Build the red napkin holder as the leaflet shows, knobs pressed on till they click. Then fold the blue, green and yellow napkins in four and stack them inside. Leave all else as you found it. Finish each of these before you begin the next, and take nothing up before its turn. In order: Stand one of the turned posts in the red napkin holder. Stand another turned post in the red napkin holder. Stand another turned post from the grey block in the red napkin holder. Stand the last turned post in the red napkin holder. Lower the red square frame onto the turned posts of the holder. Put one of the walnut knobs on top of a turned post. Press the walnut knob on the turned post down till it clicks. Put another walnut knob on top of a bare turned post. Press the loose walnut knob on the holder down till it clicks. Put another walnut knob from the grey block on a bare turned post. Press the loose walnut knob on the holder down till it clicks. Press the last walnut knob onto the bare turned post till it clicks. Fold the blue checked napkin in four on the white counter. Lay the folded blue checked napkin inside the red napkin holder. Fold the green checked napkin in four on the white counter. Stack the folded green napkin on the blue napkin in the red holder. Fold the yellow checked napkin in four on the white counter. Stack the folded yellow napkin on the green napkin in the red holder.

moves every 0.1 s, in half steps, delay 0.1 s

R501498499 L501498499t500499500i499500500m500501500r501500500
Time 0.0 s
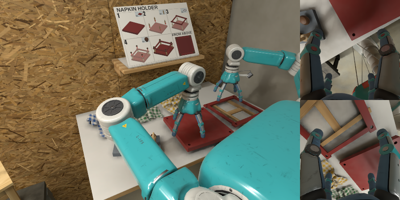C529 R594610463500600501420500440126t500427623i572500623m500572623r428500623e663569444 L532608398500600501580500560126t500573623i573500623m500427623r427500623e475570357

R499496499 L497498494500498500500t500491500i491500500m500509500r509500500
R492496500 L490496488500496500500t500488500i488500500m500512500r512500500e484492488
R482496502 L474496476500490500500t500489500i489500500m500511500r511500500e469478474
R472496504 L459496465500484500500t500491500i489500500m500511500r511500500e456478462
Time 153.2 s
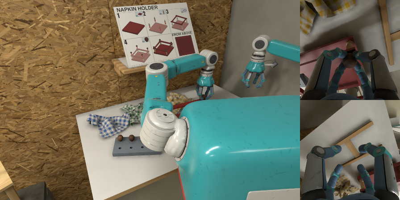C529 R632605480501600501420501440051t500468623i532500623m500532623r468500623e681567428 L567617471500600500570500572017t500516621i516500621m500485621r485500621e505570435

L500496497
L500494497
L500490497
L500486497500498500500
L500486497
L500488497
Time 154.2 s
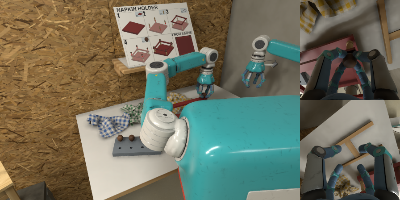C529 R632605480501600501420501440051t500468623i532500623m500532623r468500623e681567428 L567613471500600500569501572017t500516621i516500621m500485621r485500621e505568434

L500488497
hold
hold
L501496499
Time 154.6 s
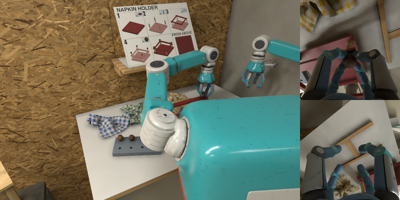C529 R632605480501600501420501440051t500468623i532500623m500532623r468500623e681567428 L567612471500600500569500572017t500516621i516500621m500485621r485500621e505568434

hold
hold
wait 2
L500498497
L500500497
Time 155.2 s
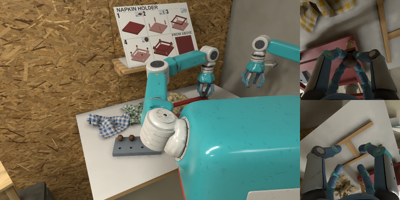C529 R632605480501600501420501440051t500468623i532500623m500532623r468500623e681567428 L568612471500600500569500572017t500516621i516500621m500485621r485500621e506568434

hold
L500500497
L500500497
L499500499
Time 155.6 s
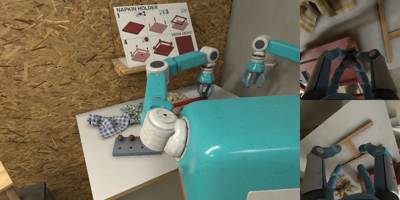C529 R632605480501600500420501440051t500468623i532500623m500532623r468500623e681567428 L567613471500600500569500572017t500516621i516500621m500485621r485500621e505568434

L500500497
L500500497
hold
L501500499
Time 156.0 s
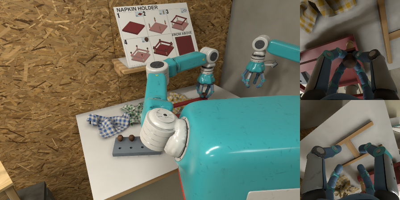C529 R632605480501600500420501440051t500468623i532500623m500532623r468500623e681567428 L567613471500600500569500572017t500516621i516500621m500485621r485500621e505569434

hold
L500500497
L500500497
L499500499
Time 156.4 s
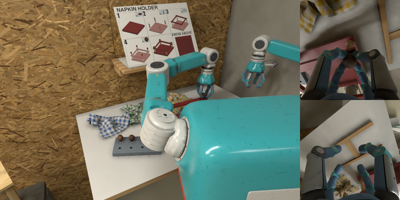C529 R632605480501600500420501440051t500468623i532500623m500532623r468500623e681567428 L567614471500600500569500572017t500516621i516500621m500485621r485500621e505569434

L500500497
L500500497
L500500497
L500500497
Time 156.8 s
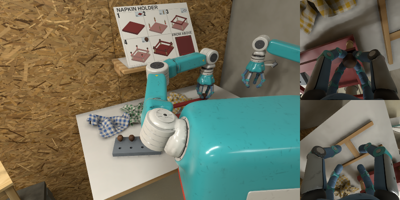C529 R632605480501600500420501440051t500468623i532500623m500532623r468500623e681567428 L567615471500600500569500572017t500516621i516500621m500485621r485500621e505569434

L500500497
L499500499
L499500499
L500500497
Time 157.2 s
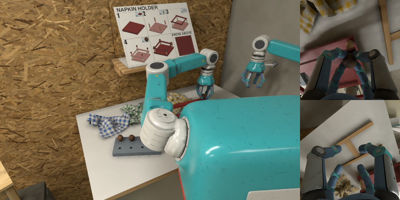C529 R632605480501600501420501440051t500468623i532500623m500532623r468500623e681567429 L567616471500600500569500572017t500516621i516500621m500485621r485500621e505570434

L500500497
L500500497
L500500497
hold
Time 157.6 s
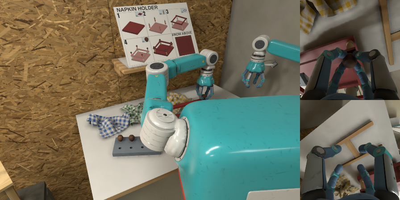C529 R632605480501600501420501440051t500468623i532500623m500532623r468500623e681567428 L567616471500600500569500572017t500516621i516500621m500485621r485500621e505570434

hold
L501498499503500500500t500470477i459500459m500540459r541500459
Lt500485492i476500486m500523486r523500486
L500496497500500500500t500501500i499500500m500500501r501500500
